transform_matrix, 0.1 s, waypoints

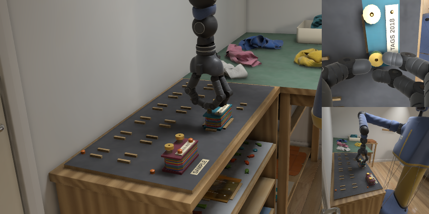R 579 -51 83, -1 -1 -100, -100 -5 1, 8, tips 0 -18 159, 15 20 160, -15 5 158. Base. Camera -189 1099 617, 60 -72 -36, -78 -62 -6
matrix: 0.048 -0.999 -0.005 0.579 -0.999 -0.048 -0.009 -0.051 0.009 0.006 -1.000 0.083; gripper: 0.008; thumb: 0.000 -0.018 0.159; index: 0.015 0.020 0.160; middle: -0.015 0.005 0.158
base: 0.000 0.000 0.000

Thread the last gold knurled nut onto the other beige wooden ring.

matrix: -0.689 -0.725 -0.009 0.584 -0.725 0.689 0.000 -0.054 0.007 0.006 -1.000 0.081; gripper: 0.000; thumb: 0.000 -0.013 0.156; index: 0.015 0.013 0.157; middle: -0.015 0.005 0.157
base: 0.000 0.001 0.000
